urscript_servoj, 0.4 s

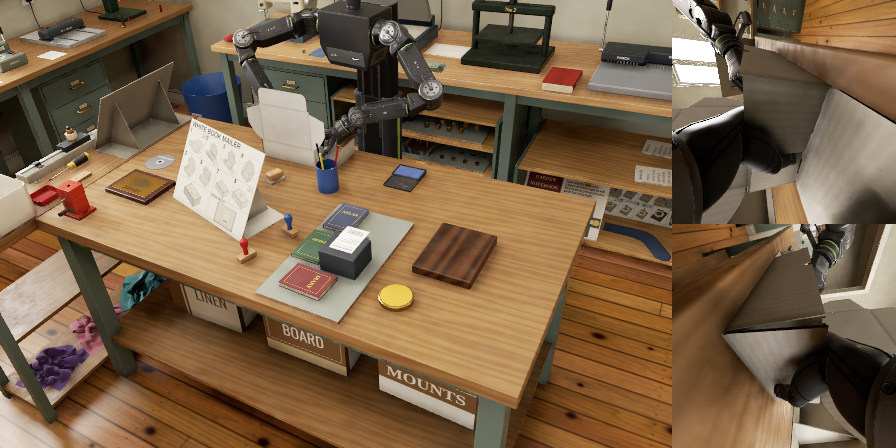R joints 82 43 -123 105 -34 -18 70, 521 -72 27, 65 11 -75, 6 98 19, 5, tips 7 26 103, 17 42 103, 3 45 106, -11 49 102, -22 52 93. L joints 31 55 -59 113 44 -28 -40, 497 152 24, 66 2 -75, -10 99 -6, 0, tips 12 -31 104, 18 -41 105, 4 -42 104, -12 -40 102, -22 -42 91. Torso joints 771. Base. Camera 2040 1518 1155, -62 -53 -58, -61 79 -7
servoj([1.4315, 0.7465, -2.1547, 1.8353, -0.5990, -0.3130, 1.2270]) # right
rq_move(240) # right
set_thumb([0.007, 0.026, 0.103]) # right
set_index([0.017, 0.042, 0.103]) # right
set_middle([0.003, 0.045, 0.106]) # right
set_ring([-0.011, 0.049, 0.102]) # right
set_little([-0.022, 0.052, 0.093]) # right
servoj([0.5418, 0.9679, -1.0295, 1.9662, 0.7653, -0.4825, -0.7043]) # left
rq_move(255) # left
set_thumb([0.012, -0.031, 0.104]) # left
set_index([0.018, -0.041, 0.105]) # left
set_middle([0.004, -0.042, 0.104]) # left
set_ring([-0.012, -0.040, 0.102]) # left
set_little([-0.022, -0.042, 0.091]) # left
set_torso([0.771])
set_base([0.000, 0.000, 0.0000])

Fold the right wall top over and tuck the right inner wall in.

servoj([1.4240, 0.7535, -2.1358, 1.8413, -0.5796, -0.3082, 1.2137]) # right
rq_move(255) # right
set_thumb([0.014, 0.040, 0.099]) # right
set_index([0.017, 0.039, 0.102]) # right
set_middle([0.004, 0.040, 0.103]) # right
set_ring([-0.011, 0.047, 0.101]) # right
set_little([-0.023, 0.046, 0.092]) # right
servoj([0.5455, 0.9740, -1.0318, 1.9645, 0.7775, -0.4726, -0.7107]) # left
set_thumb([0.017, -0.060, 0.089]) # left
set_index([0.015, -0.018, 0.091]) # left
set_middle([0.004, -0.040, 0.103]) # left
set_ring([-0.009, -0.033, 0.098]) # left
set_little([-0.023, -0.041, 0.091]) # left
set_torso([0.769])
set_base([0.000, 0.000, -0.0015])
